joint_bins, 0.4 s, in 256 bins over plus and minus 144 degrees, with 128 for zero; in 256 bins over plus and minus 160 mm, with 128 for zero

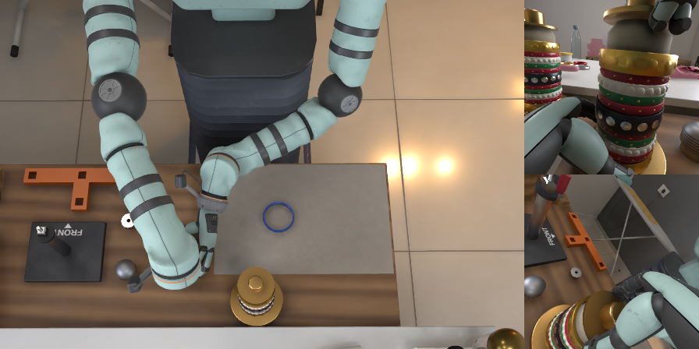R joints 86 15 -66 25 159 -164 -98, 544 -140 163, 7 2 -100, -94 -33 -7, 63, tips 13 4 106, 18 80 107, 3 79 105. L joints 42 2 -59 68 -12 -56 147, 534 -130 29, 40 -68 -61, -89 -44 -10, 80, tips 13 7 104, 17 -86 105, 4 -86 105. Torso joints 301. Base. Camera 848 33 1283, -37 0 -93, 1 100 0

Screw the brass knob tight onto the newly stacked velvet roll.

126 134 130 132 127 145 144 133 128 132 127 128 124 128 128 126 128 128 128 128 128 128 128 128 207 128 128 128 128 128 128 128 128 128 128 128 128 128
